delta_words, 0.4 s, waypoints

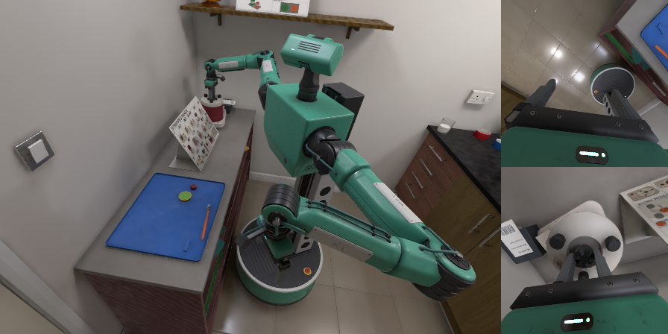R -225 692 1614, 0 100 0, -28 0 -96, 37. L 89 586 341, 0 100 0, -37 0 93, 110. Base. Camera 900, 4 63 77, 100 -7 0

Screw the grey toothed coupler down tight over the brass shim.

R near 1 cw 51 close 36 L right 0 tipaway 0 B500500500
